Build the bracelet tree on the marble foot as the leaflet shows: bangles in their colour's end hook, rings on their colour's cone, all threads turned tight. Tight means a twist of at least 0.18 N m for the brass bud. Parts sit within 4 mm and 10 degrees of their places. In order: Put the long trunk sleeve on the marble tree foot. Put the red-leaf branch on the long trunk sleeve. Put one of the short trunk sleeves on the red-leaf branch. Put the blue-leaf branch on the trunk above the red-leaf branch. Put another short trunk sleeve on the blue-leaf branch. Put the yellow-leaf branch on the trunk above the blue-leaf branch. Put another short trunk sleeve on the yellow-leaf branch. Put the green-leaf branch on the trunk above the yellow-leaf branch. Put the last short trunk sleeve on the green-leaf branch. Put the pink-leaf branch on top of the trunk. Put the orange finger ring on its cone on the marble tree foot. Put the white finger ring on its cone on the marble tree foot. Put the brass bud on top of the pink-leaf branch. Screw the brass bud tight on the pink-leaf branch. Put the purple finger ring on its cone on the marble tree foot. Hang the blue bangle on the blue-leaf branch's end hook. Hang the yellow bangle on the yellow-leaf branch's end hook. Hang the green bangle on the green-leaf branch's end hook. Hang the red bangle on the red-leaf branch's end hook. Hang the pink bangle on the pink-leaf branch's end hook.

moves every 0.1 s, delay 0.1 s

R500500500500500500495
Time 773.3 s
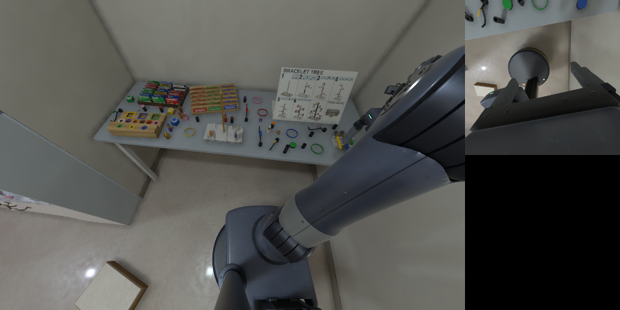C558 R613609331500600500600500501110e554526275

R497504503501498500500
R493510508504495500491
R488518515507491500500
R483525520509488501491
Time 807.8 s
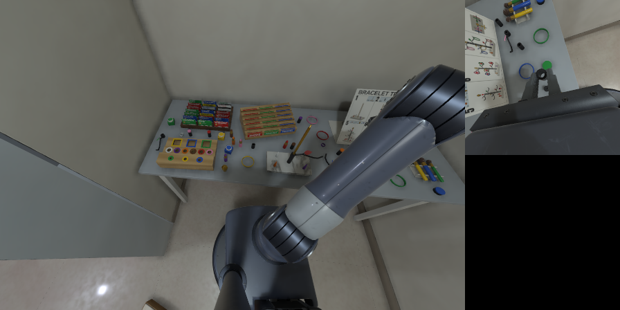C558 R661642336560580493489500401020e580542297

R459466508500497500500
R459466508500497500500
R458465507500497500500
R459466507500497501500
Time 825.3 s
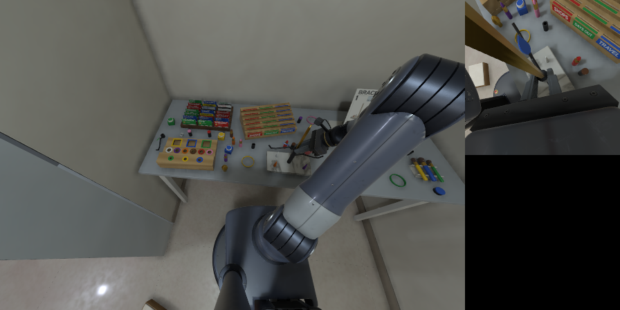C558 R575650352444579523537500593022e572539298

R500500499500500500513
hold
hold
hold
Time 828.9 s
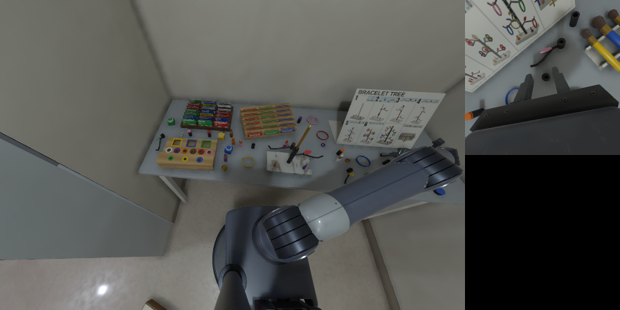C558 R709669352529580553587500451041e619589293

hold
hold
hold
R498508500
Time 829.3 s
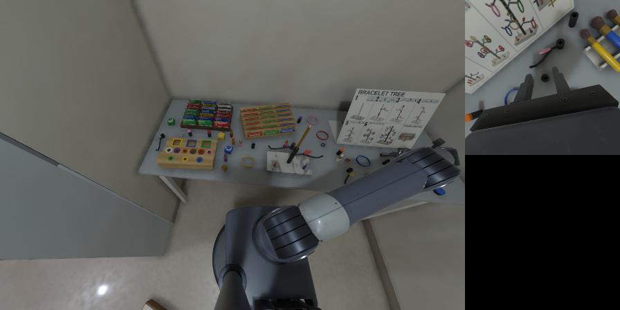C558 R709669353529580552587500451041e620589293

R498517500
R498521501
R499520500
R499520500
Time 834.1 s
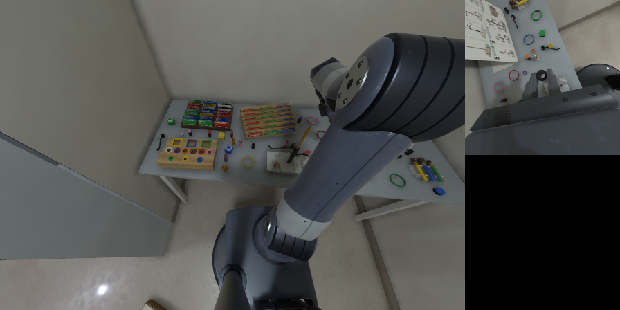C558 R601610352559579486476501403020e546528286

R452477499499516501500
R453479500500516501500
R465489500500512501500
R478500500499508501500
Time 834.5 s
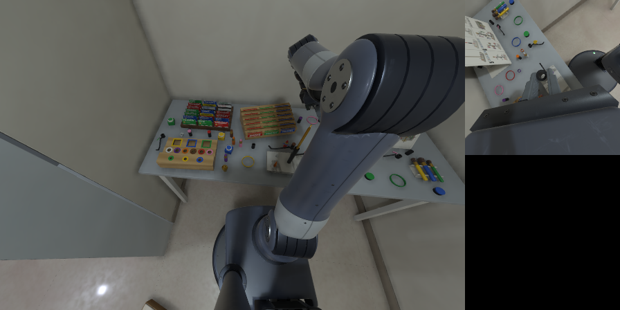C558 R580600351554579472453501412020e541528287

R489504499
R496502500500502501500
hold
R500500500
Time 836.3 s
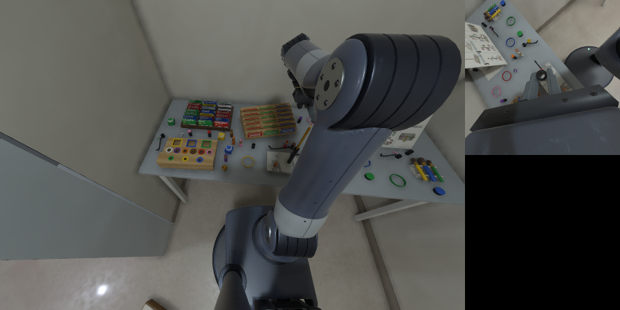C558 R577601351552580470450500414020e541528289

R500512500500501501500
R500515500
R500515499
R500515499
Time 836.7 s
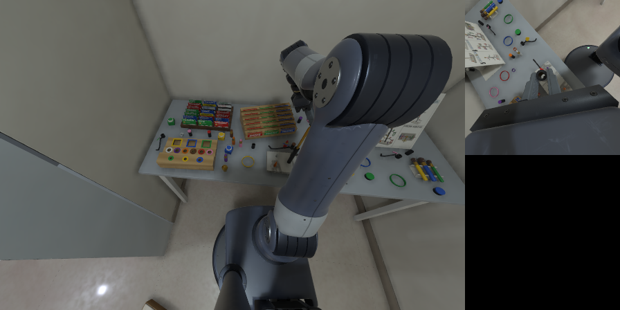C558 R577607351551580469449500414020e541529291

R500515499
R500517499
R500521500
R500531500
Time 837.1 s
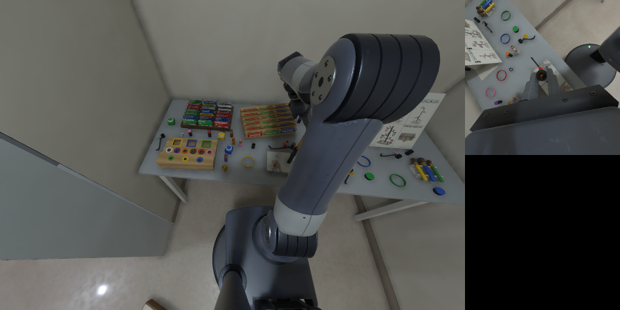C558 R577614351551580469449500414020e541530293

R500540499
R501544499
R501544500
R500537500
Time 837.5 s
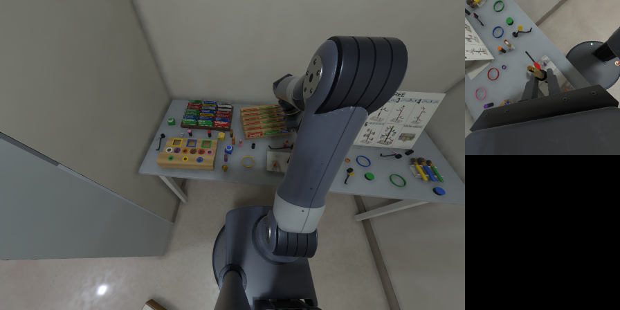C558 R577634351551580469448499414020e542534304

R500529500
R500519499
R500513499
R500507499
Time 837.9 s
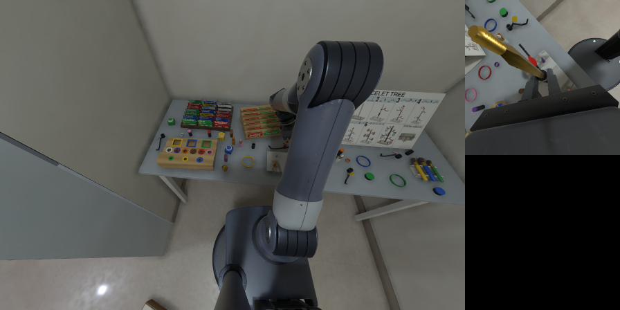C558 R577644351551580469449500414020e542537309

hold
hold
R501500500500500500513
hold
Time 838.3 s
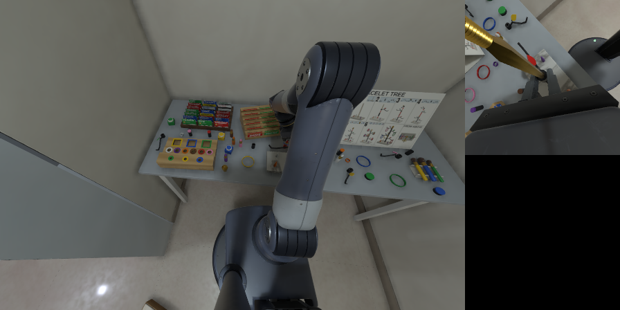C558 R577645351551580469449500414020e542538310

hold
R500499499
R499497500
R494490503
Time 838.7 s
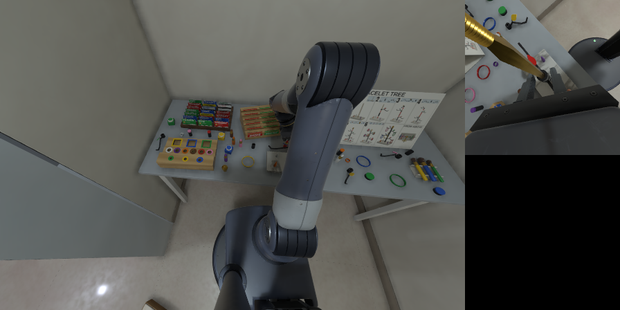C558 R577644352551580469449500414033e542538310

R489482509501501501500
R489482522502505504500
R492486534504509506500
R499495538506513508500
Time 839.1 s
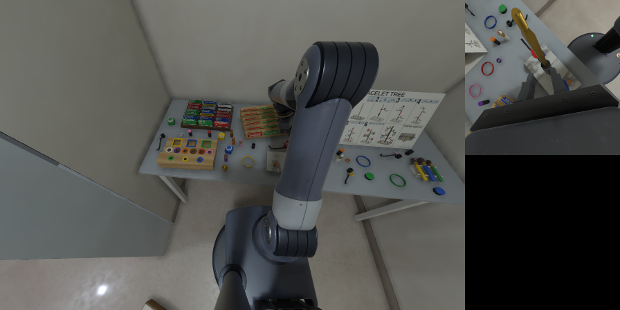C558 R573638359547583468444500417033e541538310

R506501536507514509500
R516505526508514509500
R523508516509515508500
R530510508509515508500
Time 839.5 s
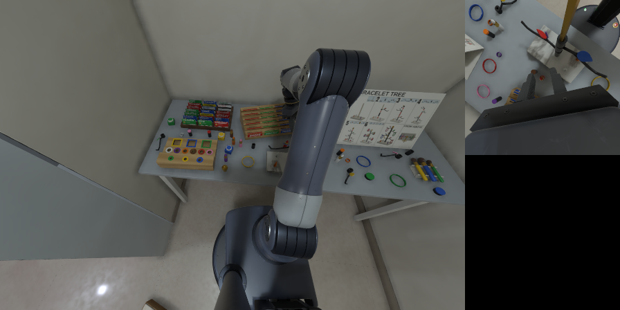C558 R578640373526592471426500433033e549544318

R534511502510515508503
R538512496510514507500
R540513493510514506500
R542513492511515505500
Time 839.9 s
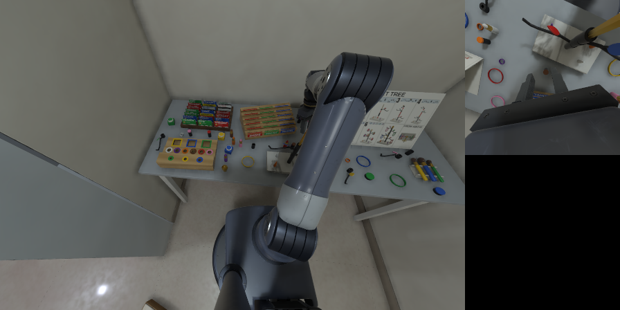C558 R592644373512597479414499449036e558545317

R541512493511514505500
R541512493511514504500
R542513493511515503503
R541512491512515503500
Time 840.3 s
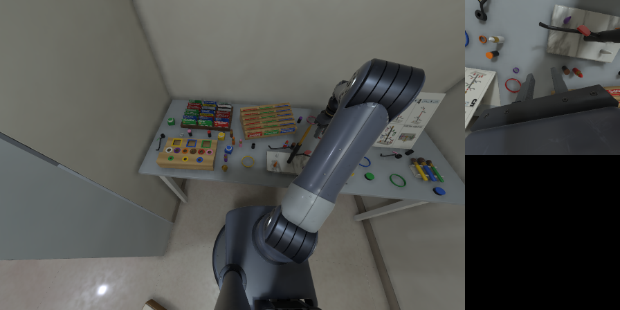C558 R613651370501600496404500472038e573548312

R540512489512514502500
R539512486512514501500
R537512484512514501500
R536512480512515501500
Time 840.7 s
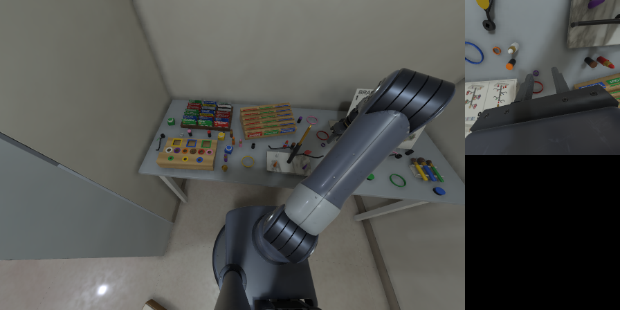C558 R630657364499599514400500494039e583549306

R534511477512515500500
R532510474511514499500
R531511471512514498500
R529511470511514497500
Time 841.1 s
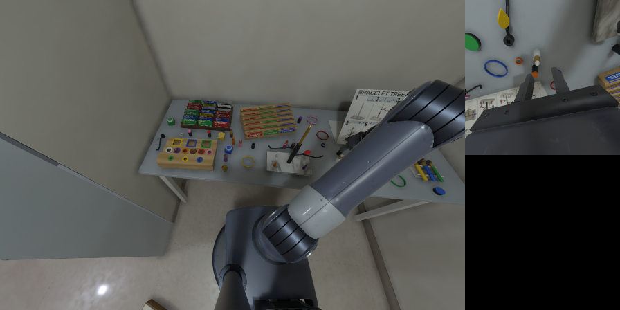C558 R645662353505595532401500517039e591550298

R528510470510514497500
R523508476509511497500
R516505483506508498500
R508502491503504499500
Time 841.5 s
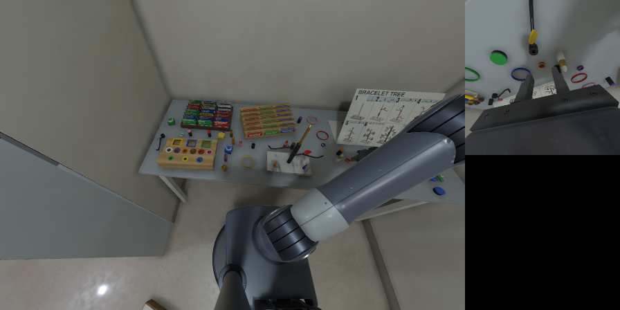C558 R655666343515590542406500533039e596551291

R503501497
R500500500
hold
hold
hold
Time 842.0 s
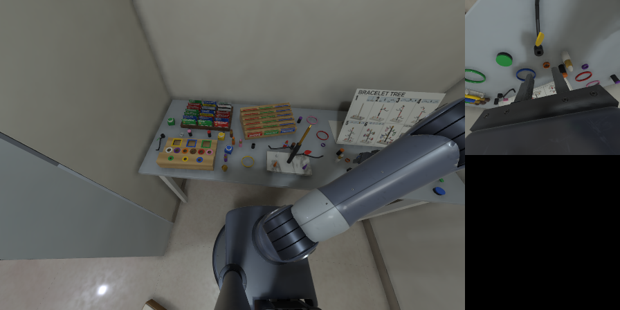C558 R656666342515589542406500534039e596551291

hold
hold
R498499500
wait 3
R500508500500501500500
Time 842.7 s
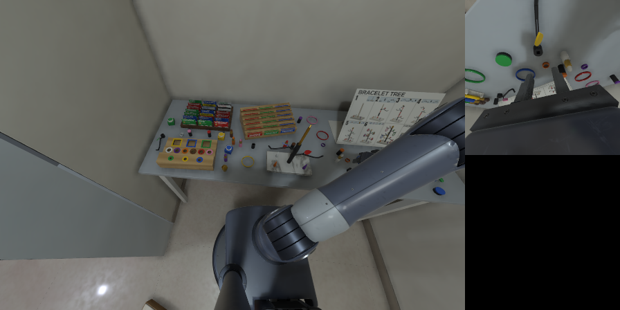C558 R656666342515589542406500534039e596551291

R500516500
R499521501
R499521500
R499522500
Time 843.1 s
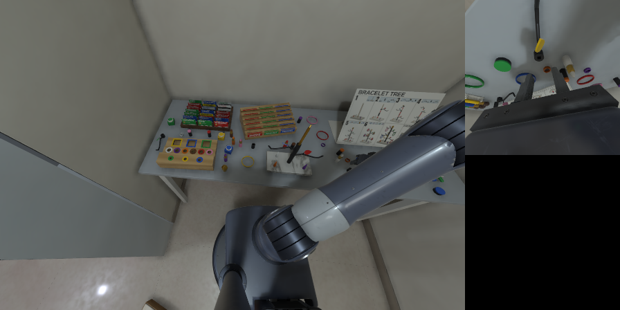C558 R656673342516589542406500535039e600556293

R500521499
R500519500
R500516500
R499509500
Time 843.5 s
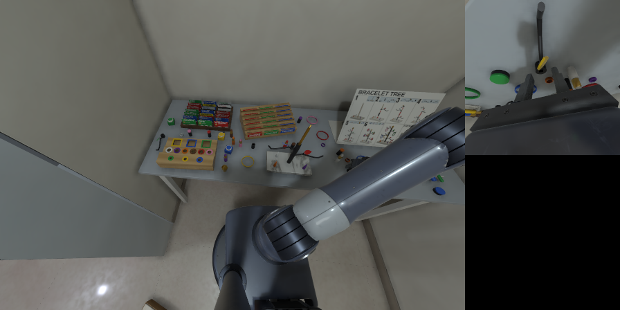C558 R656682342516589542406500535039e604561295

R499502499
hold
R499499499500500500478
hold
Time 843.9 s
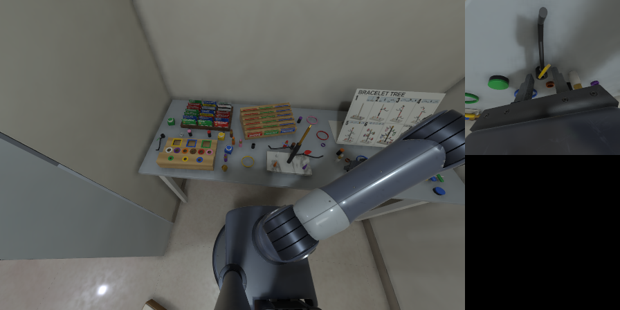C558 R656684342516589542406500535039e604562295

hold
hold
hold
hold
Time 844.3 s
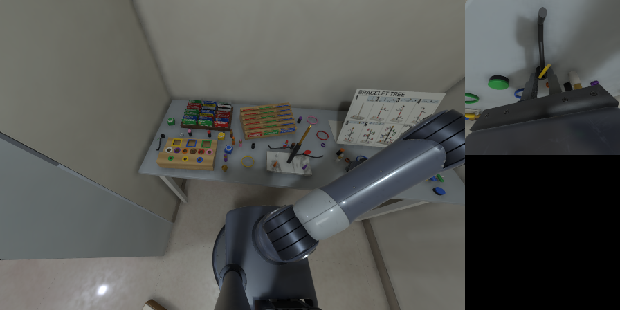C558 R656684342516589542406500535022e604562295

R500500500500500500494
hold
hold
R499500500
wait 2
R499489500
R499477500
R498464500
R495457500500499500500
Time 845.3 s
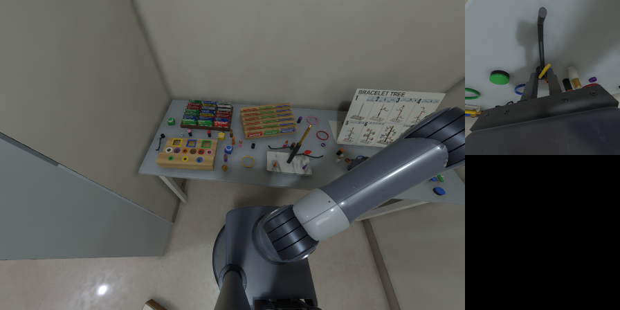C558 R656677342516589542406500535022e600556293

R488453500500497500500
R480454500500495500500
R474456501500494500500
R470457502500493500500
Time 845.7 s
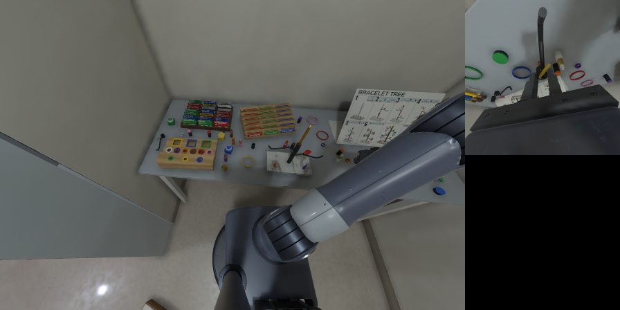C558 R651660343514589543405500531022e591546289

R469459502500493500500
R468459502500493500500
R469460501500493501500
R468459502500492501500
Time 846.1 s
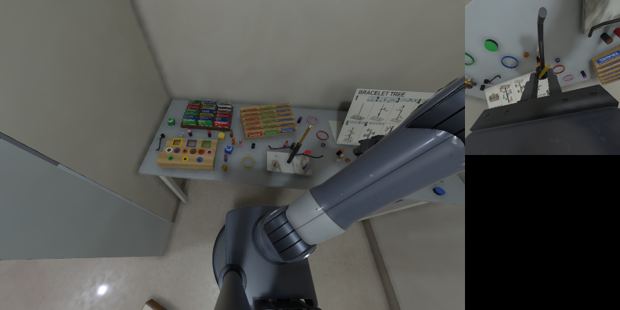C558 R636639344509589544402501520022e572533282

R468461502500492500500
R466462502500493500500
R463465501500493501500
R460468502500492501500
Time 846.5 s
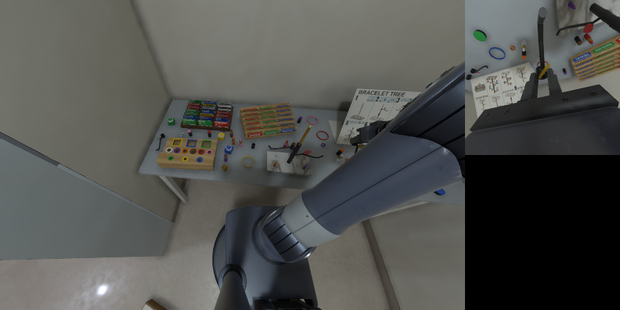C558 R623623344505589545401501510022e560528276

R457471502500492500500
R455476502500492500500
R453481502500492501500
R452484503500493501500
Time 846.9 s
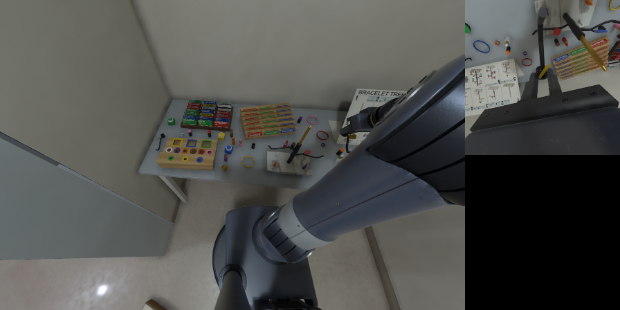C558 R602610345499589545400501497022e543524266

R452486503500493500500
R455489502500493500500
R464491502501494501500
R475494502501496501500
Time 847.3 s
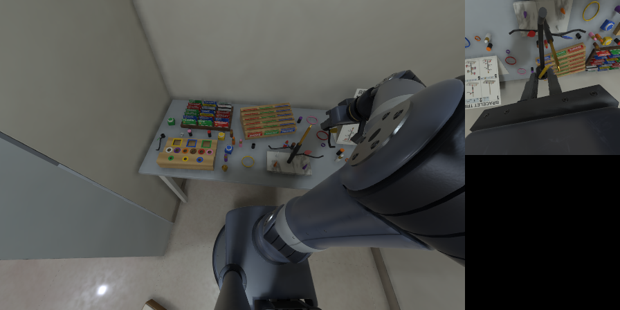C558 R584605347495589545401501487022e536524259

R487497501
R496499500
R499499500
hold
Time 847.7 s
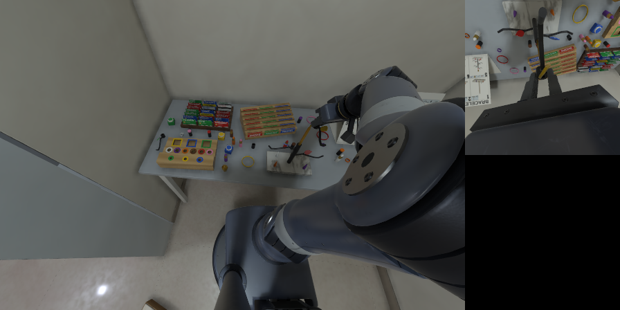C558 R576603347493589545401500484022e534524255

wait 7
R501500500
hold
R501500500
hold
